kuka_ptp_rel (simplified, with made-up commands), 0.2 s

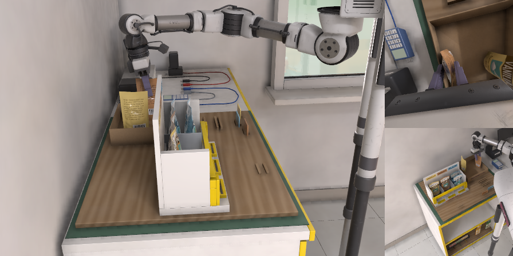R joints 20 98 -89 69 -79 102 -154, 812 144 117, -16 -8 -98, -41 91 0, 25. Torso joints 627. Base. Camera 231 1289 527, 32 -86 -40, -94 -34 -3

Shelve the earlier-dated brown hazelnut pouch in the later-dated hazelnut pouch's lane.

GRIP(23.7)
